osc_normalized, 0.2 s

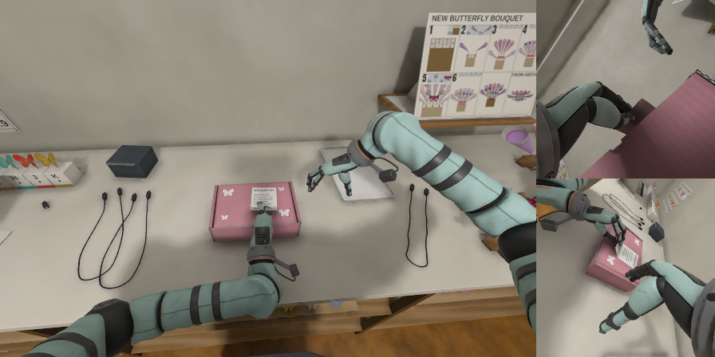R 498 -200 968, -3 -8 -100, 33 94 -9, 81, tips 13 -10 103, 18 89 104, 3 90 106. L 483 -26 915, 90 -1 -44, -44 1 -90, 0, tips 13 -37 103, 18 -43 106, 3 -44 106. Base. Camera 147 -8 1368, 71 -6 -70, -7 -100 1

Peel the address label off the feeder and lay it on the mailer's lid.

[0.000, 0.000, 0.000, 0.000, 0.000, 0.000, -0.99, 0.000, 0.000, 0.000, 0.000, 0.000, 0.000, 0.000, 0.000, 0.000, 0.004, 0.009, -0.001, 0.000, 0.000, 0.000, 1.00, 0.000, 0.000, 0.000, 0.000, 0.000, 0.000, 0.000, 0.000, 0.000, 0.000, 0.000, 0.000]
